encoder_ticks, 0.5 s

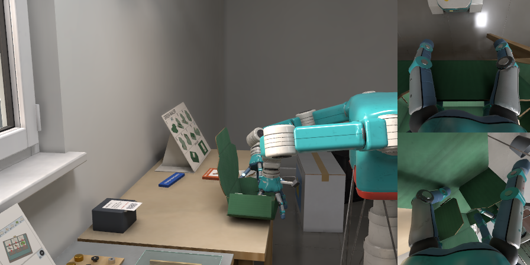R joints 58 49 -61 90 108 -61 -62, 462 -117 794, -14 65 -74, -12 73 67, 66, tips 0 -40 123, 94 0 110, 0 40 123, -96 0 109. L joints 86 30 -92 99 83 -70 41, 409 57 761, 2 0 -100, -68 73 -1, 126, tips 0 73 123, 72 0 123, 0 -73 123, -73 0 124. Torso joints 368. Base. Camera 280 1746 1410, 22 -95 -21, -98 -22 -1
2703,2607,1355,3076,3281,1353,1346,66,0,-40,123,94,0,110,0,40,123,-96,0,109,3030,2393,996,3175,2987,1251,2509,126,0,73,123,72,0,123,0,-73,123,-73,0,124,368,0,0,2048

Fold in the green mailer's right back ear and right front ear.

2686,2631,1336,3169,3180,1470,1528,66,0,-40,123,97,0,107,0,40,123,-96,0,108,3022,2389,996,3158,3003,1251,2488,117,0,73,123,73,0,123,0,-66,126,-65,0,126,367,0,0,2048
